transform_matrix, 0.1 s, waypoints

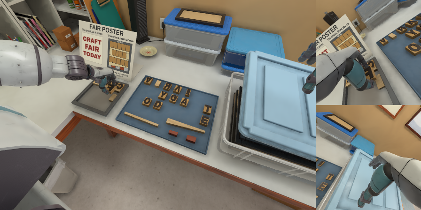R 651 -168 1199, 0 0 -100, 100 0 0, 119, tips 21 -14 152, 30 130 154, 6 130 155. L 528 559 868, 2 1 -100, -99 -13 -2, 28, tips 21 -24 153, 22 -90 155, 9 -56 79. Camera 163 37 1465, 52 30 -80, 50 -87 0
right matrix: -0.001 1.000 -0.002 0.651 1.000 0.001 0.004 -0.168 0.004 -0.002 -1.000 1.199; gripper: 0.119; thumb: 0.021 -0.014 0.152; index: 0.030 0.130 0.154; middle: 0.006 0.130 0.155
left matrix: 0.132 -0.991 0.022 0.528 -0.991 -0.131 0.008 0.559 -0.005 -0.023 -1.000 0.868; gripper: 0.028; thumb: 0.021 -0.024 0.153; index: 0.022 -0.090 0.155; middle: 0.009 -0.056 0.079

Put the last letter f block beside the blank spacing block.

right matrix: 0.000 1.000 0.000 0.651 1.000 0.000 0.000 -0.168 0.000 0.000 -1.000 1.198
left matrix: 0.132 -0.991 0.019 0.510 -0.991 -0.132 0.006 0.579 -0.003 -0.019 -1.000 0.849; gripper: 0.014; thumb: 0.022 -0.037 0.151; index: 0.024 -0.078 0.153; middle: 0.009 -0.056 0.078
